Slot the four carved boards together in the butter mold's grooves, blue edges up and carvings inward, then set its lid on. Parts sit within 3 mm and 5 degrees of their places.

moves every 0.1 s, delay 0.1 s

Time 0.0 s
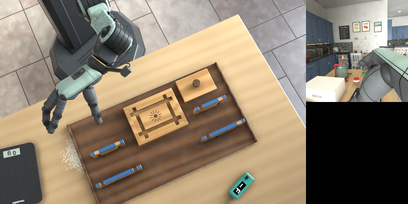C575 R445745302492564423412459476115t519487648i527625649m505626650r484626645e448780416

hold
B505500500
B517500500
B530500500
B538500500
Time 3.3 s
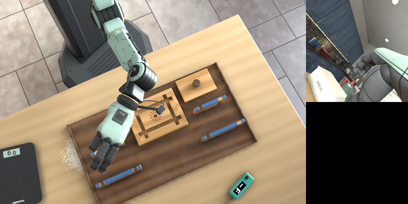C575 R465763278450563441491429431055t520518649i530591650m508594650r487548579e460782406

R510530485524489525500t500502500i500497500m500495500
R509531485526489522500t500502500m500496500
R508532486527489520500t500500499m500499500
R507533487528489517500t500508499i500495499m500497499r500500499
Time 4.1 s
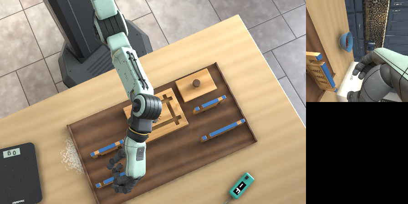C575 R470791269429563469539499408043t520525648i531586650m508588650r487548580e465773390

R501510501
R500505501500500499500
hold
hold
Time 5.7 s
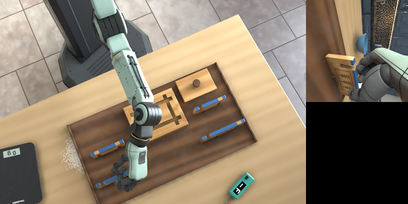C575 R471810269430564469540500408023t519533648i531576650m508574650r487548580e464775393

Rt500503500i500496500m500495500
Rt500504500i500496500m500495500
Rt500504500i500496500m500495500
R500500500t500504500i500495500m500495500
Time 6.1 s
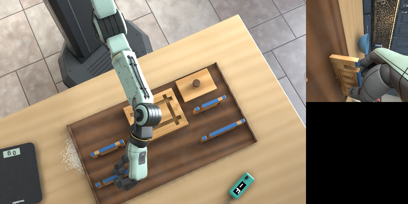C575 R471811269430564469540500408013t520537648i531571650m508567650r487548580e464775393

Rt500504500i500495500m500495500
Rt500499500i500495500m500500499
Ri500495500m500501499
Rt500506499i500499499m500497499r500500499
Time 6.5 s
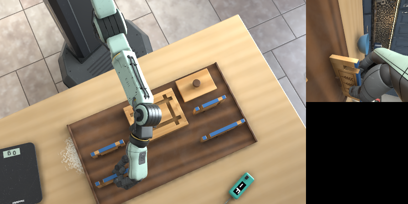C575 R471811269430564469540500408011t519536649i531566651m508566649r487548580e464775393

Rt501512497i499498498m500494498r500500497
Rt501515497i499496498m500493498r500500496
Rt501513496r500500496
R500497500t501512497i499495498m499493497r500500496
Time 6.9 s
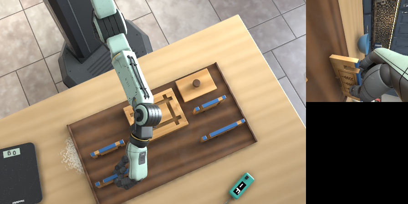C575 R471811269430564469540500408007t520539649i531566650m509565650r487548576e464775393

R500492500r500500497
R501482501501499500500r500500497
R503476503501497500500r500501497
R511476511503490499500
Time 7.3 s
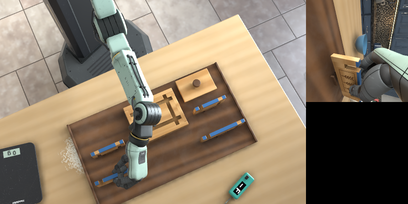C575 R472805270431564468542500409007t520539649i531567650m508565650r487549572e464775393

R520480520505481498500r500501497
R525485528505475498500
R526490533505472499500
R526493538503471499500r500502499
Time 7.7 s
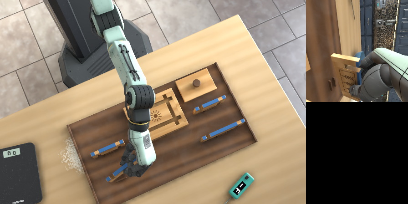C575 R483798281447569451571505430007t520539649i531567650m508565650r487550569e459781403

R524493541502471499500
R522494544501471499500
R521495546500470498500
R519496549499470498500
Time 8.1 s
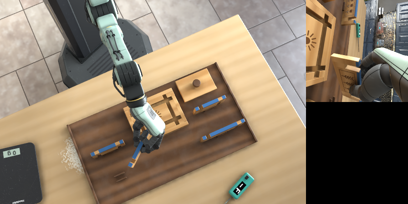C575 R494795299475569432595504469007t520539649i531567650m508565650r487552568e453787417

R517496550497471498500
R514499548497474498500
R511503542497478498500
R507509528498485498500
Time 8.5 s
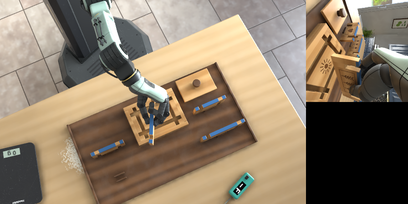C575 R502794320505565424600501508007t520539649i531567650m508565650r487552568e447790431

R504515515499492499500
R502514506500496499500
R501509501
R500505500
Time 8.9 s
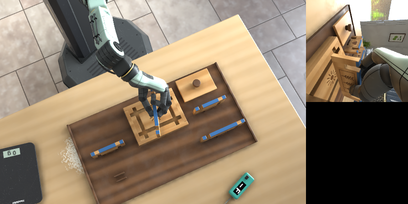C575 R503799324512564424599500516007t520539649i531567650m508565650r487552568e445791435

hold
hold
hold
R500500500500500501500
R500501501499499503500t500511497m499492496r500500499
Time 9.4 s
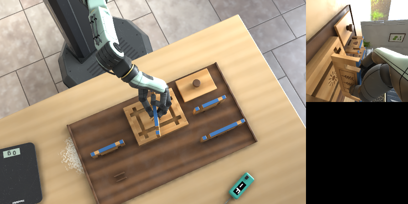C575 R503800324512564424599500516007t520539649i531567650m508565650r487552568e445791436

R501503501498498504500
R501505501498498504500
R500507501498498504500
R500508501498499503500
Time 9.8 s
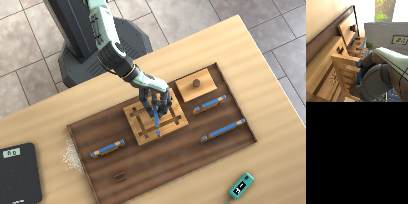C575 R503801324510563423598506518007t520539649i531567650m508564650r487552567e446791436

R500507501
R500505501
hold
hold
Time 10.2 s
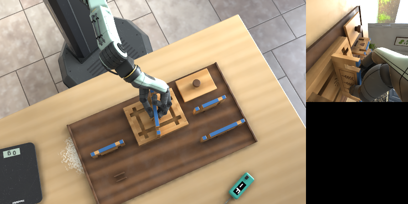C575 R503804324509562422598508518007t520539649i531567650m508564650r487552567e445791437

R500501500t500508498i499497499m500494497
Rt500503499i500499500m500498499
Rt500499500i500501500m500501500
R500499499
R500495499i500501500m500501500
R500490500t500499500i500501500m500501500
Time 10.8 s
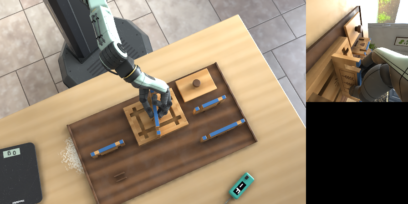C575 R503803324509562422598508518011t520537649i531568650m508566650r487552567e445791437

R501480500t500497500i500503500m500503500
R501472500500503498500t500493500i500508500m500508500r500499504
R504471499501513492500t500492500i500511500m500513500r500498506
R506474499502521485500t500491500i500512500m500514500r500499506
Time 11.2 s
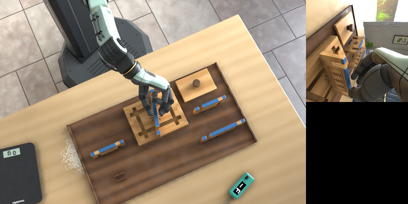C575 R504793324506562422599503510025t520531649i531576650m508575650r487550571e446791435

R506478500501523482500t500495500r500499507
R505482501500522481500t500499500r500499506
R504484501500521481500t500502500
R502486501500519481500r500499502
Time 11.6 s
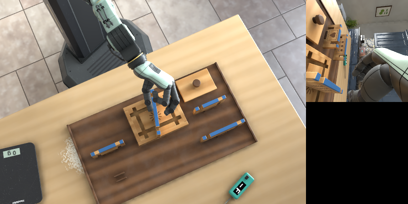C575 R506784324497564423594475476037t519527649i531584650m508584650r487549578e445791441

R501487501500517481500
R500488502500516481500
R499488502501516481500
R498490501501515481500
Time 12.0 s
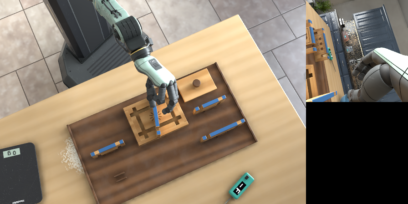C575 R506779325496566425573451453036t520528649i531584650m508584650r487548579e443791445

R497492500501514481500
R497493500502514481500
R497493500502514481500
R496495500502514481500
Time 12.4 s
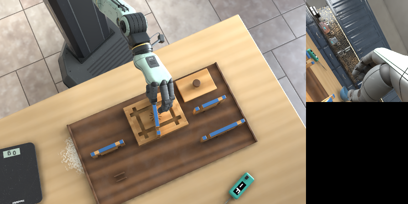C575 R504775325500569427544435438036t520528649i531584650m508584650r487548579e442791446

R496497500502514480500
R497498501502514480500
R497499502502514479500
R497501502502515478500
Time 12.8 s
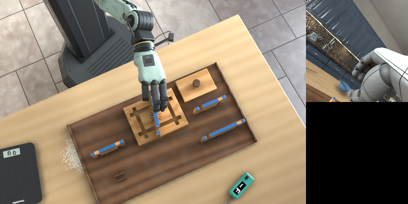C575 R503774325507570429508429430036t520528649i531584650m508584650r487548579e441791446

R496503503502516478500
R496505504502516477500
R497506504502517475500
R497507505502519474500
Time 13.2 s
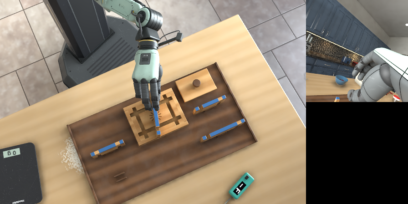C575 R502776327515568428466435432036t520528649i531584650m508584650r487548579e443791445

R496509506502520473500
R497511506502522471500
R498513507502523470500
R499515509503524471500
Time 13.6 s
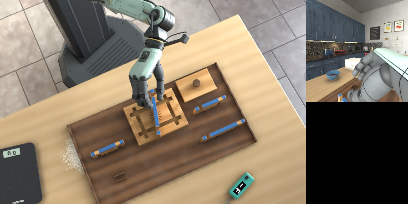C575 R500780330520561423422462450036t520528649i531584650m508584650r487548579e448791441

R500518511503526472500
R501520512503524475500
R502522510503518482500
R502521506502512490500
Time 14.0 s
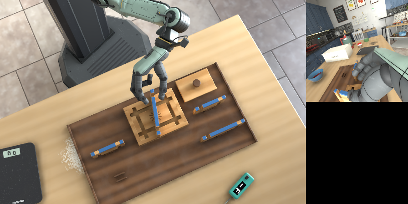C575 R500788334515557419402496480036t520528649i531584650m508584650r487548579e455790436

R501515502502505496500
R500508501
R500504500
hold
